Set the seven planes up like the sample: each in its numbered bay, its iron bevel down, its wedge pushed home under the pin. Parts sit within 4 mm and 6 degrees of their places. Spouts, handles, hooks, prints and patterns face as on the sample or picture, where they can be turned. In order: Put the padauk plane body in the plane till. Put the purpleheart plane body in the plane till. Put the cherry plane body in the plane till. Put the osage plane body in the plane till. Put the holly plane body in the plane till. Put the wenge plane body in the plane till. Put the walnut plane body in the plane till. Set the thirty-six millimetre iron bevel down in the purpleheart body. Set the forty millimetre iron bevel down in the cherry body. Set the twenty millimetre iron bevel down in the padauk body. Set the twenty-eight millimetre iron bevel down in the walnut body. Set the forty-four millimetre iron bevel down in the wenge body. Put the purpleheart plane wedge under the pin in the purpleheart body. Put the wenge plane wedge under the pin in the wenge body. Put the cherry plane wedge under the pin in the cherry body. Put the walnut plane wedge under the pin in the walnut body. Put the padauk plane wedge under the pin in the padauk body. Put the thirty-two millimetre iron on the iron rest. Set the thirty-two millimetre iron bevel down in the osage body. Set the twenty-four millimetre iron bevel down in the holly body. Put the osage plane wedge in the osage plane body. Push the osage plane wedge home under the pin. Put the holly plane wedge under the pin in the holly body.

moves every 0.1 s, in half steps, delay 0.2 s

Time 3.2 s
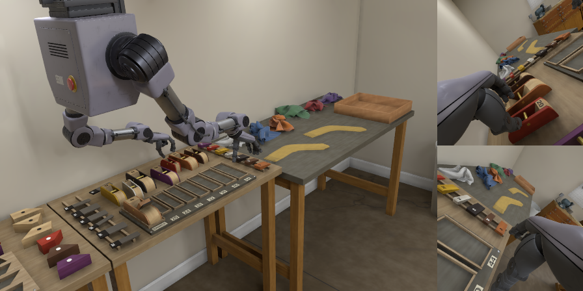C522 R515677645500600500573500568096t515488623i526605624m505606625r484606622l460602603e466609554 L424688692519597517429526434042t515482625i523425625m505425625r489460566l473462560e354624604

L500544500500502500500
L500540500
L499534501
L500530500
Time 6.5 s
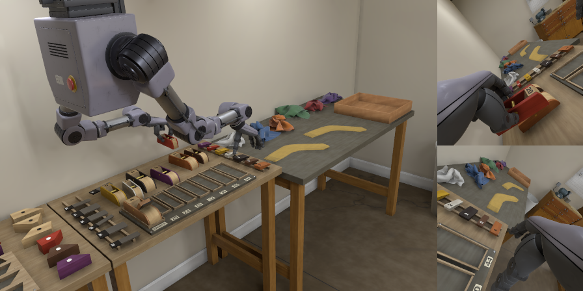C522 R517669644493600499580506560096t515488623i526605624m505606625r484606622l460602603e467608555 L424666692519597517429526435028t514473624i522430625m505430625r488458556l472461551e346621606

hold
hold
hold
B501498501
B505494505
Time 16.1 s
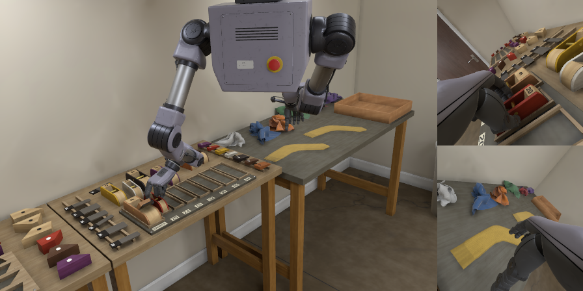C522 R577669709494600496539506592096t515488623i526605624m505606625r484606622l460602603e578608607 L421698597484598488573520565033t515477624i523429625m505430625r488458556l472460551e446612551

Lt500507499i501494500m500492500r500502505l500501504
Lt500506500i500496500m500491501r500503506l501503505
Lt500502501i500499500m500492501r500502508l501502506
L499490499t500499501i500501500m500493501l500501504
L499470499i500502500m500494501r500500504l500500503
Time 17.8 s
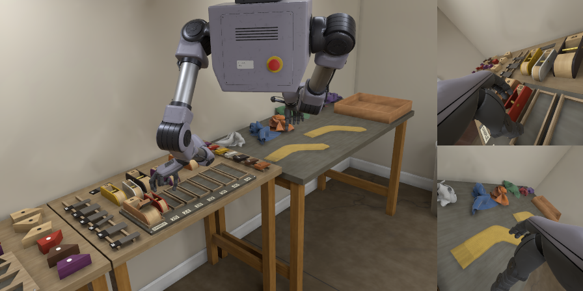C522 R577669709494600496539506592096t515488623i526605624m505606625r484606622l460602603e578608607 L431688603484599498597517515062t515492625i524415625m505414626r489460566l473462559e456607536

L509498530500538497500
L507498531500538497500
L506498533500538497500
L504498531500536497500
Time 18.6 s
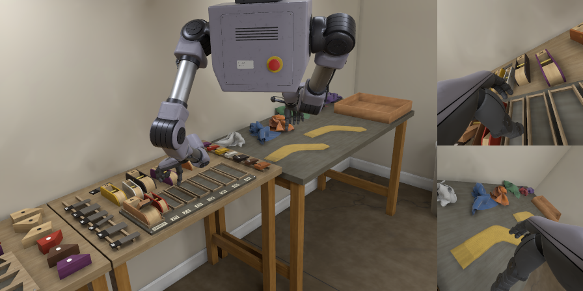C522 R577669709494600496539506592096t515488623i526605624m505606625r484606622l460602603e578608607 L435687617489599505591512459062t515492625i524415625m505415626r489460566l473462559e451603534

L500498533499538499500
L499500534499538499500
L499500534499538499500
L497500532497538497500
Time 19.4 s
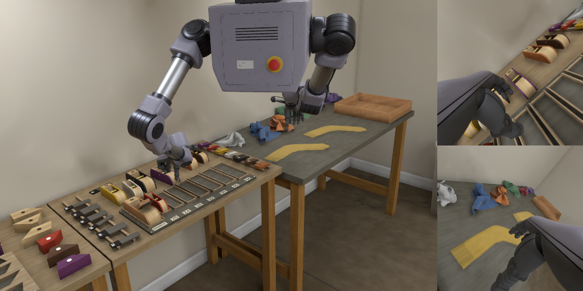C522 R577669709494600496539506592096t515488623i526605624m505606625r484606622l460602603e578608607 L435687631496600507554508416062t515492625i524415625m505415626r489460566l473462559e433598540

L493500534499538499500
L492500532499538499500
L490500534497536500500
L490500534497538500500
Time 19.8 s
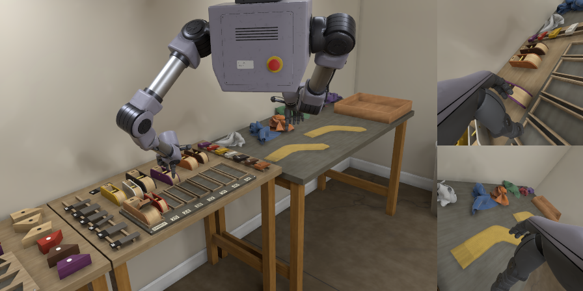C522 R577669709494600496539506592096t515488623i526605624m505606625r484606622l460602603e578608607 L434687639498600506528507404062t515492625i524415625m505415626r489460566l473462559e423595548

L490500534499538499500
L489500532497536500500
L489500532497538500500
L486502532497538500500
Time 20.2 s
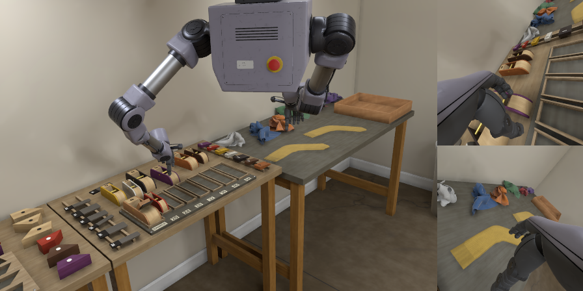C522 R577669709494600496539506592096t515488623i526605624m505606625r484606622l460602603e578608607 L432687646501600505499505400062t515492625i524415625m505415626r489460566l473462559e416592556

L483502532499538501500
L485502530497538503500
L485502528497538503500
L485502528497538503500
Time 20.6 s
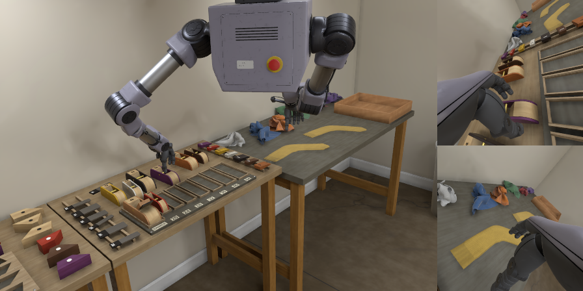C522 R577669709494600496539506592096t515488623i526605624m505606625r484606622l460602603e578608607 L429687653502600503471503404062t515492625i524415625m505415626r489460566l473462559e411590566

L483502526496536501500
L483502526496536501500
L488500522499530501500
L492500512500518500500
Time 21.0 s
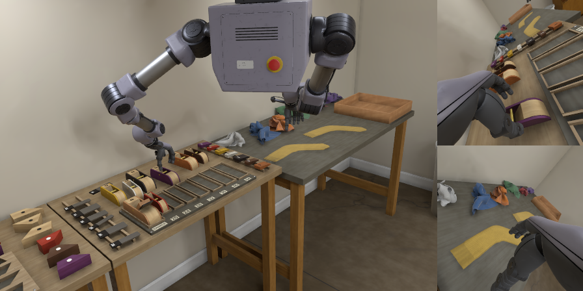C522 R577669709494600496539506592096t515488623i526605624m505606625r484606622l460602603e578608607 L425688660500600500443500418062t515492625i524414625m505415626r489460566l473462559e404585583

L495500507499512499500
L496500504499508499500
L498500504500504500500
hold
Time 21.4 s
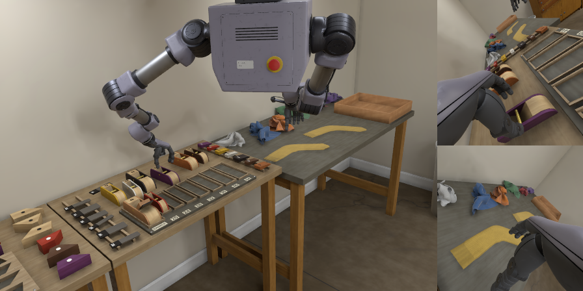C522 R577669709494600496539506592096t515488623i526605624m505606625r484606622l460602603e578608607 L423688663500600500433500426062t515492625i524414625m505415626r489460566l473462559e404584587

hold
hold
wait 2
L499502499
hold
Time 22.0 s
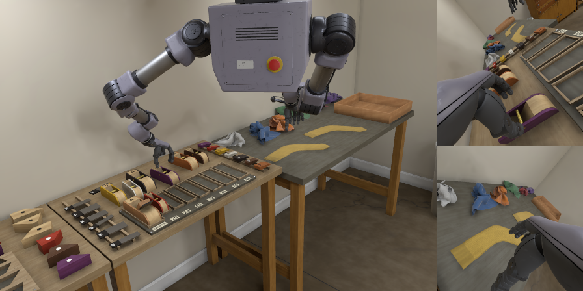C522 R577669709494600496539506592096t515488623i526605624m505606625r484606622l460602603e578608607 L423688663500600500431500427062t515492625i524414625m505415626r489460566l473462559e404585587

hold
hold
L496520498
L496538498
L500542497
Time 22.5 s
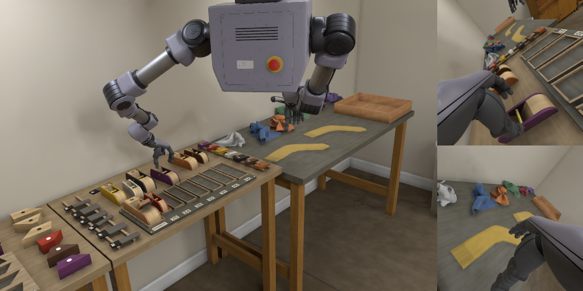C522 R577669709494600496539506592096t515488623i526605624m505606625r484606622l460602603e578608607 L423688663500600500431500427062t515492625i524414625m505415626r489460566l473462559e404585587

L500536500t500499500i500502500m500502500
L499530501t500496500i500505500m500505500
L500528500m500505500
L500516500t500496500i500505500m500505500
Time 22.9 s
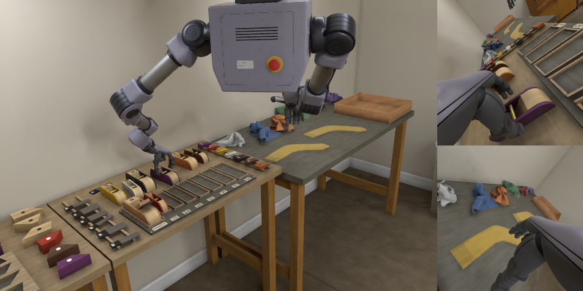C522 R577669709494600496539506592096t515488623i526605624m505606625r484606622l460602603e578608607 L422697663500600500431500427061t515491625i524415625m505416626r489460566l473462559e412595588

Lt500496500i500505500m500505500
Lt500496500i500505500m500506500
L499500499499500501500t500496500i500505500m500501500
Lt500501500i500501500m500501500
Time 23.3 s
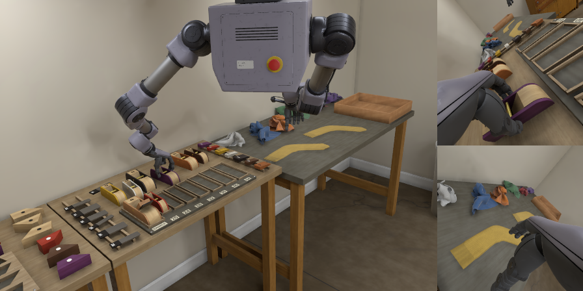C522 R577669709494600496539506592096t515488623i526605624m505606625r484606622l460602603e578608607 L422700663500600500431500427051t515487625i523421625m505421626r489460566l473462559e413597588

Lt502480496i499509498m500510497r500499499l500500499
L500496500t504459488i498519496m500520493r500500497l500500497
L500476500t506446477i498527492m500527489
L507456499t506448477r500500497
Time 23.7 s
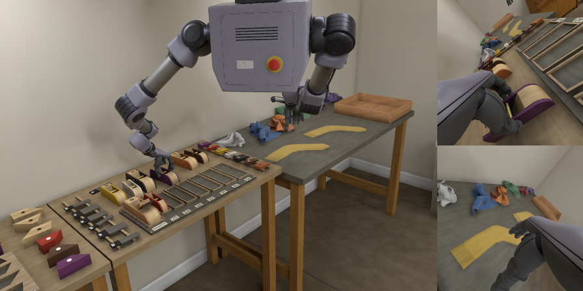C522 R577669709494600496539506592096t515488623i526605624m505606625r484606622l460602603e578608607 L422700663500600499431499427046t515485624i523424625m505424626r489460566l473462559e413597588

L535448485501502501500t507447475i498530491m500529488r500500497l500500498
L569452469r500500497l500500498
L592468459504504502500r500500497l500500498
L601480456506504503500r500499497l500499498
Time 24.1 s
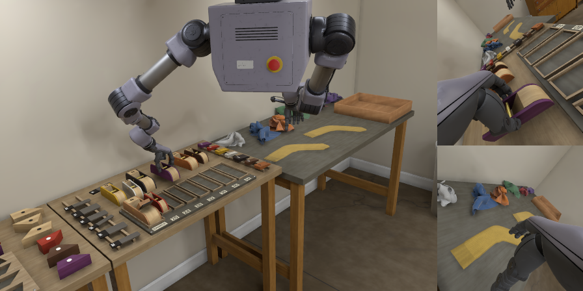C522 R577669710494600496539506592096t515488623i526605624m505606625r484606622l460602603e578608607 L427691660499600500431499428043t514482624i523424625m505424625r489460561l473462555e407588582

L604492454506504503500
L602498455506504503500r500499498l500499498
L600504458506504503500
L597508458506504503500
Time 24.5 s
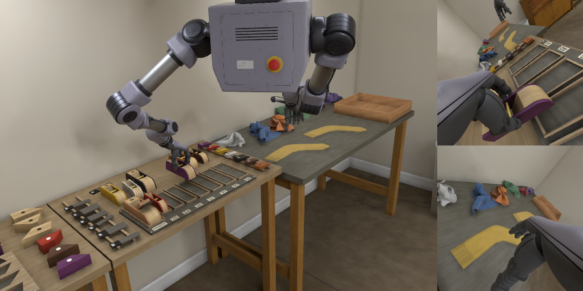C522 R577669709494600496539506592096t515488623i526605624m505606625r484606622l460602603e578608607 L449688650497600503429500430043t514482624i523425625m505424625r488459558l473461553e416597565

L575510466504504504500r500499499l500499499
L555510477503504503500
L529506487
hold
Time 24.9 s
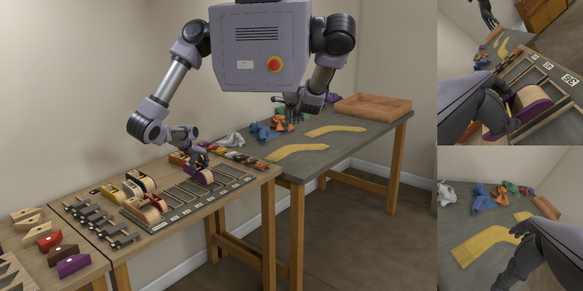C522 R577669709494600496539506592096t515488623i526605624m505606625r484606622l460602603e578608607 L466689643494600507427500432043t514482624i523425625m505424625r488459557l473461552e432606554

hold
hold
L501514499500498500500
L503526497501496499500
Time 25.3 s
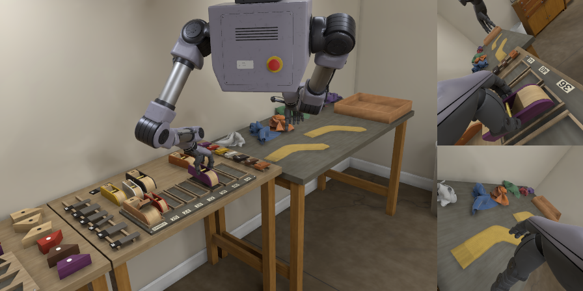C522 R577669709494600496539506592096t515488623i526605624m505606625r484606622l460602603e578608607 L470690641494600507426500432043t514482624i523425625m505424625r488458556l472460551e436608552

L506522495
L506512495499498499500
L503510497494500497500
L499510501492500494500
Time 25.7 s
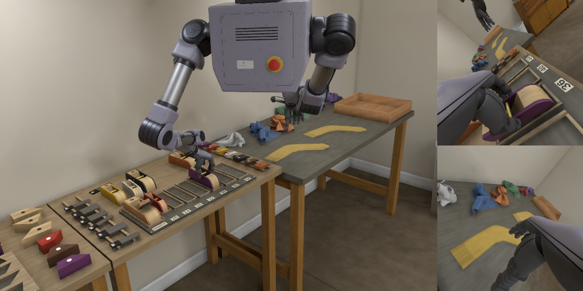C522 R577669709494600496539506592096t515488623i526605624m505606625r484606622l460602603e578608607 L471694640495600507428501431043t514482624i523425625m505424625r488458556l472460551e440610551

L494508505492500491500
L494508505493500493500
L496504504496500496500t509447475r500499499l500499499
hold
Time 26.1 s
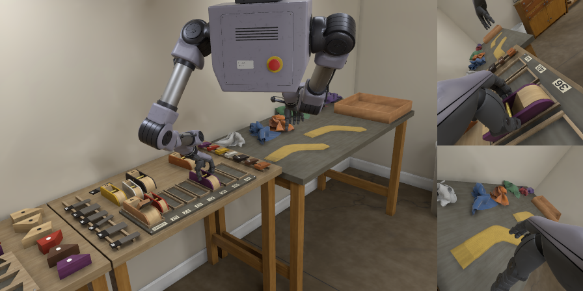C522 R577669709494600496539506592096t515488623i526605624m505606625r484606622l460602603e578608607 L470697640499600502428501431043t514482624i523425625m505424625r488458556l472460551e437610555

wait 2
L501502499t506458485i498523494m500523492
Lt502485497i499508499m500508498
Lt500501500i500499500m500500501
Lm500499500
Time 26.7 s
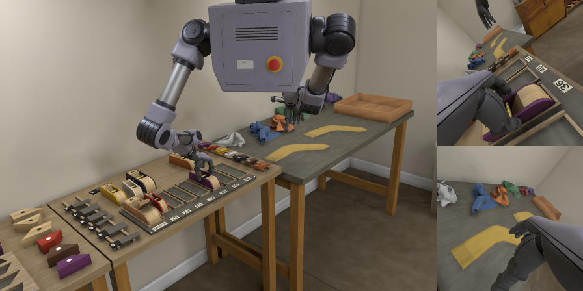C522 R577669709494600496539506592096t515488623i526605624m505606625r484606622l460602603e578608607 L470697641501600501428501431044t514483624i523424625m505424625r488457555l472459550e437610556

Li500499500
Lt500499500m500499499
Lt500502500i500498500m500498500
Lt501506500i501494500m500494500r500501503l500501503
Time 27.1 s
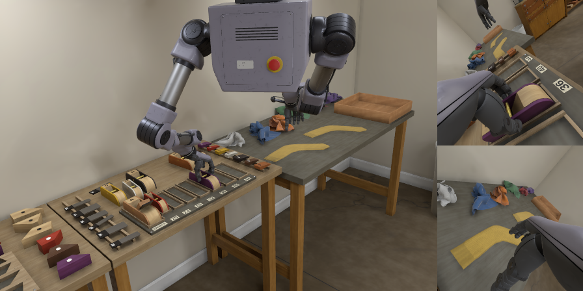C522 R577669709494600496539506592096t515488623i526605624m505606625r484606622l460602603e578608607 L470697641501600501428501431049t514485624i523422625m505421625r488457555l472459550e437610556

Lt501506500i501492500m500493500r500503506l500501504
Lt501502500i500495500m500496500r500502507l500501504
L500496500t500499500i500499500m500499500r500502506l500501504
L500480500t500498500i500502500m500502500r500500505l500501504
L498464504t500503500i500498500m500498500r500500503l500501504
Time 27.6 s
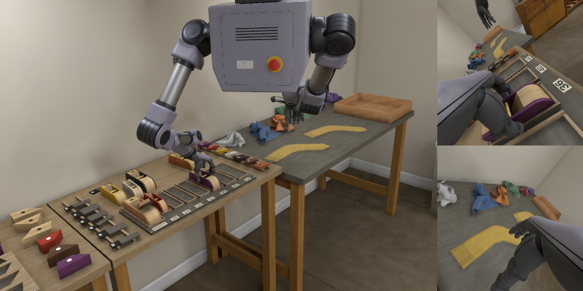C522 R577669709494600496539506592096t515488623i526605624m505606625r484606622l460602603e578608607 L470697641501600501428501431061t515490624i524415625m505415625r489459561l472460554e437610556

L488462522500498500500t500505500i500497500m500496500l500501503
L478468544m500497500
L466476569500498500500
L458484585499498501500
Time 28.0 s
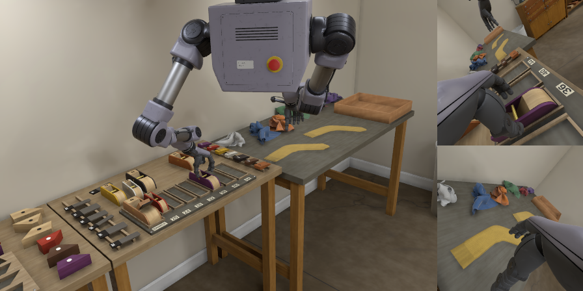C522 R577669709494600496539506592096t515488623i526605624m505606625r484606622l460602603e578608607 L469691642501600501428501430063t515492624i524414626m505414625r489460566l473462559e433607556

L456490592499496501500
L458494590500496500500
L456494592
L456496589501496501500
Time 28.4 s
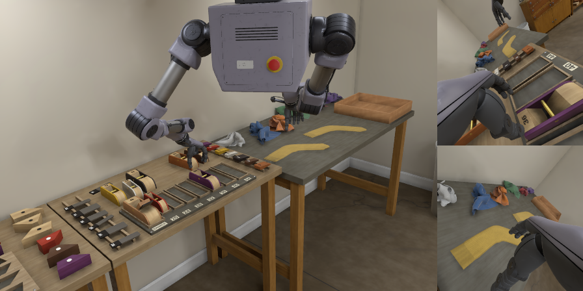C522 R577669709494600496539506592096t515488623i526605624m505606625r484606622l460602603e578608607 L460687662500600500430500429066t515494624i524413625m505413625r489460566l473462560e424607576

L456498592
L456500589500496500500
L456500589
L460504583500498503500
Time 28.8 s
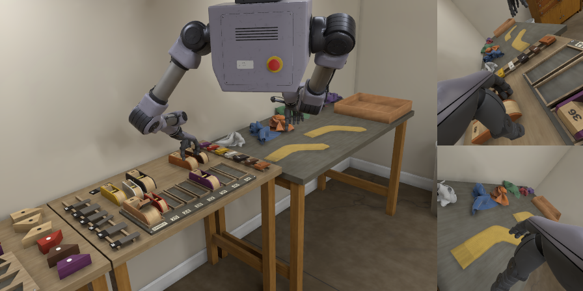C522 R577669709494600496539506592096t515488623i526605624m505606625r484606622l460602603e578608607 L452687680500600500431500427066t515494624i524413625m505413625r489460566l473462560e425608589

L470506565500498503500
L480506546500498500500
L488504522
hold
